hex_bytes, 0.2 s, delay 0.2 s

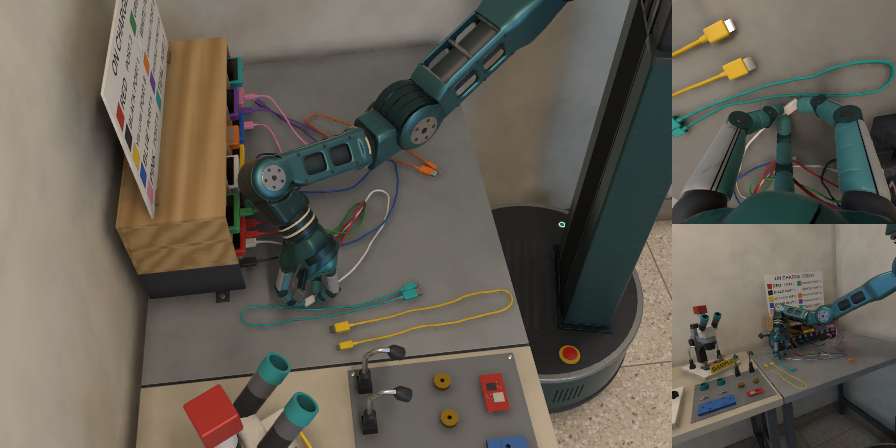R -99 1039 680, 0 100 -5, -80 3 60, 14, tips 0 -9 154, 23 13 153, -9 5 154. Base. Camera 1058, -5 78 62, 100 6 0

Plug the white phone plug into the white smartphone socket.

800800800800800800FEF800800800800800800800800800800800800
